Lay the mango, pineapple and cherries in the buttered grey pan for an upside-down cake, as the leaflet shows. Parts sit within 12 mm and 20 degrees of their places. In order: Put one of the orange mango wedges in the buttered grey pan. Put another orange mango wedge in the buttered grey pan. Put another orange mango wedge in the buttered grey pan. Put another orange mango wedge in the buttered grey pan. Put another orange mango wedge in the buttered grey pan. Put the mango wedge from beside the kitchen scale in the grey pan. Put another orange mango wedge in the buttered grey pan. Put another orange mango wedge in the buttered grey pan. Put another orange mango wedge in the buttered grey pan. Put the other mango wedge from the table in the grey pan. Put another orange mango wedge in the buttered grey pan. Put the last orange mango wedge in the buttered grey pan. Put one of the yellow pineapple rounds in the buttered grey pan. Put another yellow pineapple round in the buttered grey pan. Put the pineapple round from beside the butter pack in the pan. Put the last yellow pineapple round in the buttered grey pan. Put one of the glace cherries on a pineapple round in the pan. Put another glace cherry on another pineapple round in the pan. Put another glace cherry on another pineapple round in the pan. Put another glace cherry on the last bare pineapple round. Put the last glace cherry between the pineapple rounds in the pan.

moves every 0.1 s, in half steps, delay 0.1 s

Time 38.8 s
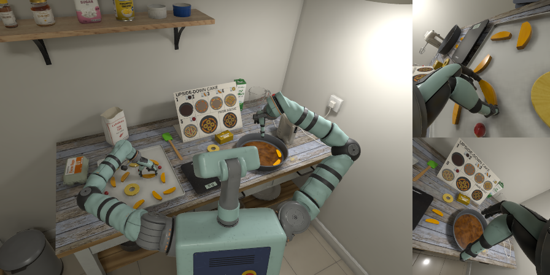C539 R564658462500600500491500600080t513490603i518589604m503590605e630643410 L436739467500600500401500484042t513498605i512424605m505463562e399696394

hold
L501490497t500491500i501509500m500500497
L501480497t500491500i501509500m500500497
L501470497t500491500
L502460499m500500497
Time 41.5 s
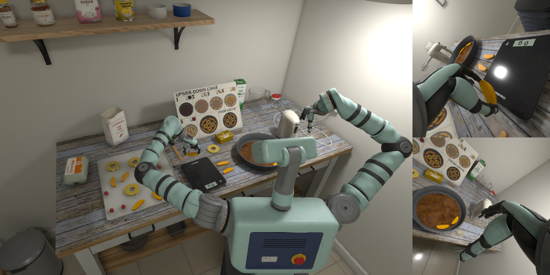C539 R622658473500600500500500600080t513490603i518589604m503590605e683643416 L495719489500600500400500493039t513496604i512426605m505462553e451687422

B515441484
B514446485
B512452487
B510460489
B508469491
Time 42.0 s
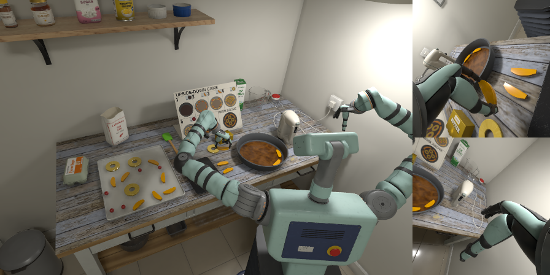C539 R664658477500600499506501600080t513490603i518589604m503590605e723643416 L538719502499600500400499499039t513496604i512426605m505462553e492687438

B505478494
B503488497
hold
hold
hold
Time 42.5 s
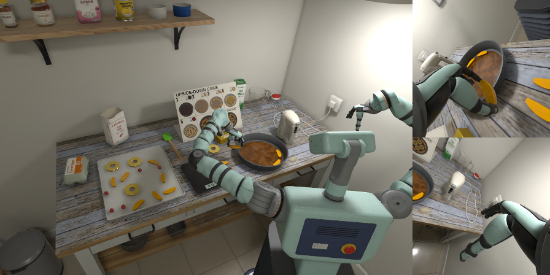C539 R674658478500600500507500600080t513490603i518589604m503590605e729642416 L548719504500600500400500501039t513496604i512426605m505462553e499687440

hold
hold
L526490503
L547484505500498500500
L570484505500496500500
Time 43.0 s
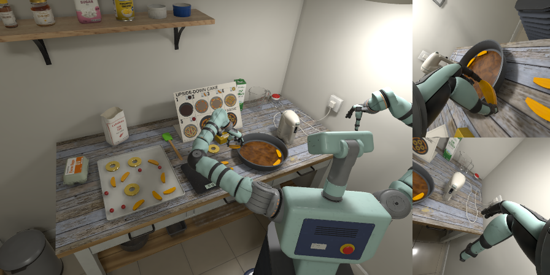C539 R673658478500600500507500600080t513490603i518589604m503590605e729643416 L551718505500600500400500500039t513496604i512426605m505462553e501687443

L588488501500496500500
L600492486500496500500
L603496469
L595504452502496499500
L586518439
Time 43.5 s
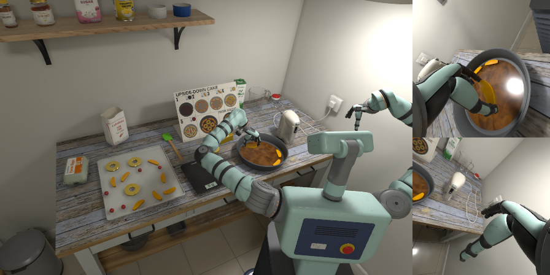C539 R673658478500600499507501600080t513490603i518589604m503590605e729643416 L577717501499600500400499497039t513496604i512426605m505462553e507689450

L569538432
L551558436
L529570456
L512572479499500498500
L504558491
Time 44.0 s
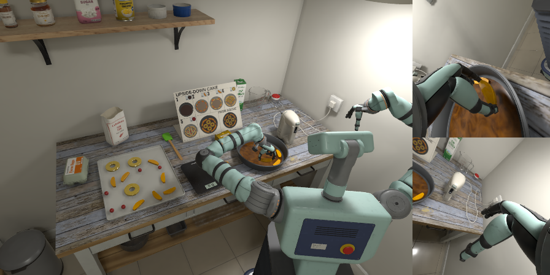C539 R673658478500600500507500600080t513490603i518589604m503590605e729643416 L591732487499600500400499496039t513496604i512426605m505462553e507698449

L500538496
L499516498
L501502497
hold
hold
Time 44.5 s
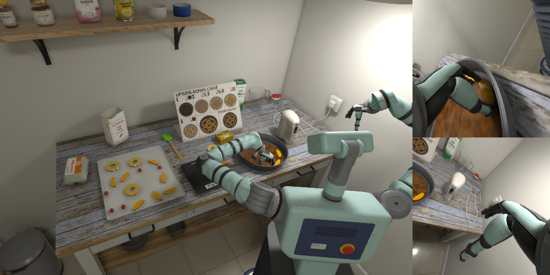C539 R673658478500600500507500600080t513490603i518589604m503590605e729643416 L591739487500600500400500496039t513496604i512426605m505462553e507701448

Lt500494500i501507500
Lt500498500i500502500
Lt500501500i500499500
Lt500501500i500498500
Lt500502500i500498500
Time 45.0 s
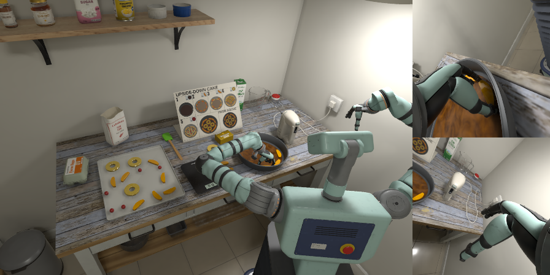C539 R673658478500600500507500600080t513490603i518589604m503590605e729643416 L591739487500600500400500496042t513498604i512424605m505462553e507701448

Lt500502500i500498500
Lt500505500i500494500m500500501
Li500495500m500501505
Lt500502500i500497500m500502506
Lm500501506
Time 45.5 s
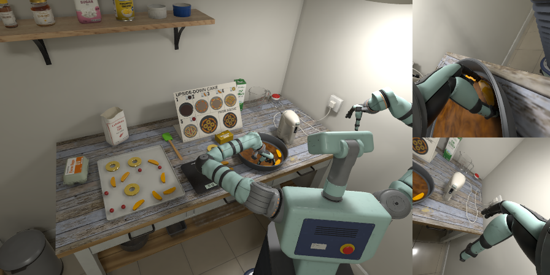C539 R673658478500600500507500600080t513490603i518589604m503590605e729643416 L591739487500600500400500496049t512503604i512418605m505463557e507701448

L499494498m500500505
L499476498
L500454500
L498432505500498500500t500501500m500500501
L494414514500494500500m500500501
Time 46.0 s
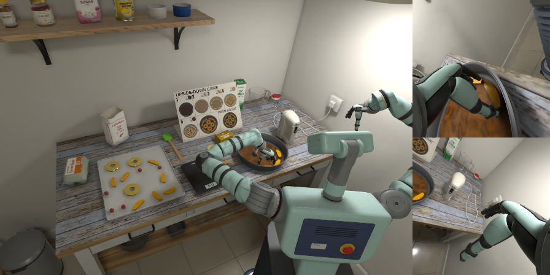C539 R673658478500600500507500600080t513490603i518589604m503590605e729643416 L591730487500600500400500495049t512502604i512419605m505463562e507696449

L488412535500488500500
L482420558500482500500
L473436576500474500500
L463452586500470500500
L455470590500466500500
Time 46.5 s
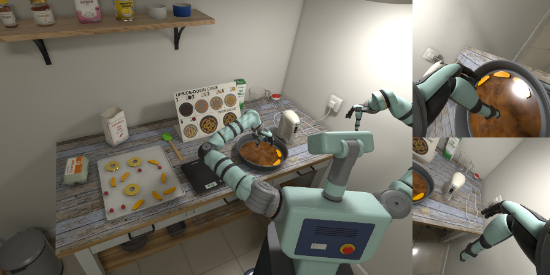C539 R673658478500600500507500600080t513490603i518589604m503590605e729643416 L585711505500600499403500476049t512503604i512419605m505463562e511685453

L450482588503464501500
L443490582503462501500
L439496575503462501500
L434498564503462501500
L428500556501462502500
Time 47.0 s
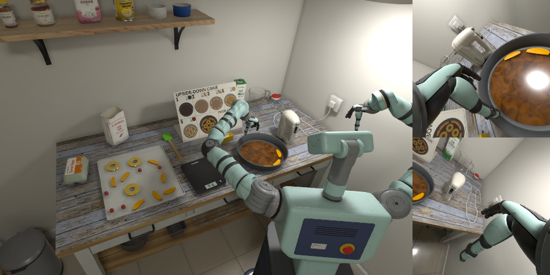C539 R673658478500600500507500600080t513490603i518589604m503590605e729643416 L569709527501600499417500444049t512503604i512419605m505463562e514684455

L423500548501462502500
L420500540504462503500e493490495
L414500530504462503500
L410498521501462502500
L403498513501462502500
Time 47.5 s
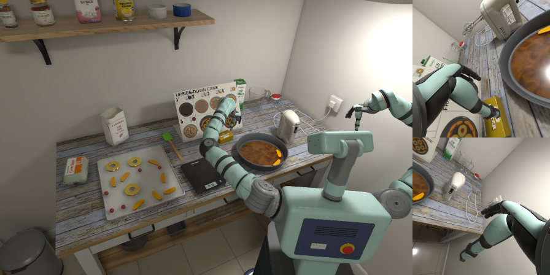C539 R673658478500600500507500600080t513490603i518589604m503590605e729643416 L549709537500600499439500421049t512503604i512419605m505463562e512681453

L400498505501462502500
L397498496501462502500
L397498487501464502500
L401496480501466502500
L408496477500470500500
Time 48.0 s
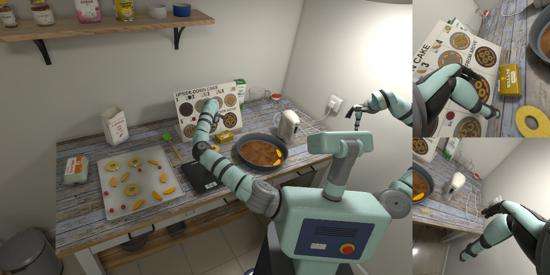C539 R673658478500600500507500600080t513490603i518589604m503590605e729643416 L518709537500600500474500404049t512503604i512419605m505463562e502680444

L426496477500476500500
L447498479501484502500
L472496489501492502500
hold
hold
